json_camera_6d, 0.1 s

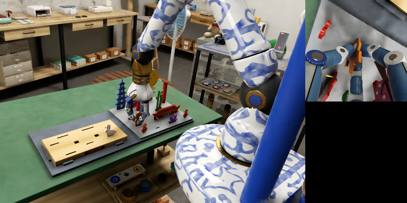R -53 62 948, -9 88 47, -62 -41 67, 7, tips 0 -12 147, 10 6 147, -9 6 148. Base. Camera 1334, 9 -88 -47
{"arm": {"position": [-0.053, 0.062, 0.948], "rotation": [-0.784, 0.229, -0.577, -0.615, -0.415, 0.671], "gripper": 0.007, "thumb": [0.000, -0.012, 0.147], "index": [0.010, 0.006, 0.147], "middle": [-0.009, 0.006, 0.148]}, "base": [0.000, 0.000, 0.000]}

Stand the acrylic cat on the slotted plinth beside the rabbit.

{"arm": {"position": [-0.054, 0.062, 0.949], "rotation": [-0.784, 0.229, -0.577, -0.615, -0.415, 0.671], "gripper": 0.005, "thumb": [0.000, -0.012, 0.146], "index": [0.005, 0.003, 0.147], "middle": [-0.011, 0.006, 0.146]}, "base": [0.000, 0.000, 0.000]}
